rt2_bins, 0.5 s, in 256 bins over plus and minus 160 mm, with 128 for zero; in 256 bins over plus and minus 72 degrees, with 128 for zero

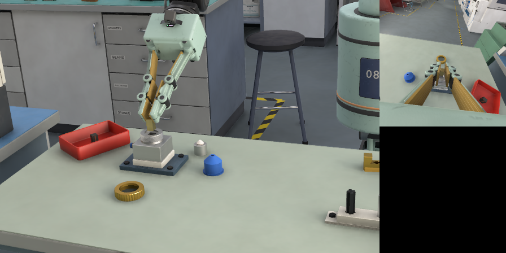R 766 -418 127, 81 1 -59, 2 -100 0, 13. Camera 1909 165 608, -85 -37 -38, -37 93 -6

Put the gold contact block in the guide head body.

0 129 128 125 128 128 128 242
